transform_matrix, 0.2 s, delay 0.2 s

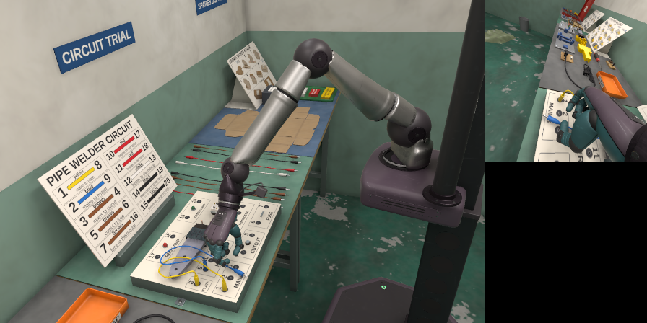R 383 471 860, -24 4 -97, 15 99 0, 10, tips 17 29 106, 18 65 108, 6 43 75, -10 40 66, -21 39 60. Base. Camera -59 1083 1591, 46 -73 -50, -86 -50 -7
matrix: -0.959 0.152 -0.238 0.383 0.148 0.988 0.035 0.471 0.241 -0.001 -0.971 0.860; gripper: 0.010; thumb: 0.017 0.029 0.106; index: 0.018 0.065 0.108; middle: 0.006 0.043 0.075; ring: -0.010 0.040 0.066; little: -0.021 0.039 0.060
base: 0.000 0.000 0.000

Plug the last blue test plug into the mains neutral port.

matrix: -0.930 0.152 -0.334 0.369 0.142 0.988 0.052 0.473 0.338 0.001 -0.941 0.831; gripper: 0.009; thumb: 0.018 0.029 0.107; index: 0.017 0.064 0.107; middle: 0.006 0.043 0.074; little: -0.020 0.039 0.060
